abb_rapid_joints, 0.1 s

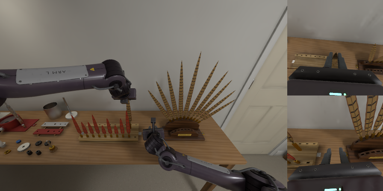R joints 46 31 -78 104 30 -72 -135, 606 -59 126, 86 -6 -50, 0 -99 13, 26. L joints 122 26 -111 95 -64 -14 158, 653 92 319, 71 0 -71, 0 -100 0, 16. Torso joints 697. Base. Head 0 31. Camera 146 0 651, 85 0 -53, 0 -100 0
T_ROB_R: MoveAbsJ [45.7,30.7,-77.8,103.7,29.8,-72.3,-134.9], vmax, fine, tool0;
T_ROB_R: g_MoveTo 26.1;
T_ROB_L: MoveAbsJ [122.1,25.9,-111.2,94.6,-63.9,-13.8,157.7], vmax, fine, tool0;
T_ROB_L: g_MoveTo 16.1;
Set_torso [697.1];
Set_base [0.0,0.0,0.0];
Set_head [0.0,31.4];

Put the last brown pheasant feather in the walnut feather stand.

T_ROB_R: MoveAbsJ [45.7,28.9,-79.0,103.8,32.1,-71.8,-133.1], vmax, fine, tool0;
T_ROB_L: MoveAbsJ [121.3,17.2,-109.3,90.4,-66.6,-13.4,162.7], vmax, fine, tool0;
T_ROB_L: g_MoveTo 12.1;
Set_base [0.0,-0.1,0.0];
